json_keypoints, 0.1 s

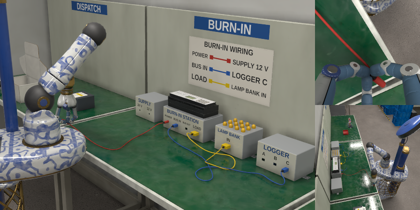R 180 338 853, -4 4 -100, -77 64 5, 1, tips 0 -4 133, 9 7 133, -9 4 131. Base. Camera 52 -1680 1572, 26 92 -30, 96 -27 0
{"arm": {"points": [184.6, 333.0, 973.0, 188.3, 331.3, 852.6, 172.2, 344.5, 853.7], "thumb": [0.0, -3.6, 133.1], "index": [9.3, 7.4, 133.3], "middle": [-8.8, 4.0, 131.2]}, "base": [0.0, 0.0, 0.000]}

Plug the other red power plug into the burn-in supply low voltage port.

{"arm": {"points": [197.5, 334.1, 984.8, 202.1, 331.7, 864.5, 188.6, 346.4, 865.3], "thumb": [0.0, 2.7, 128.3], "index": [1.3, 1.3, 127.1], "middle": [-3.9, 2.0, 128.0]}, "base": [0.1, 0.0, 0.000]}
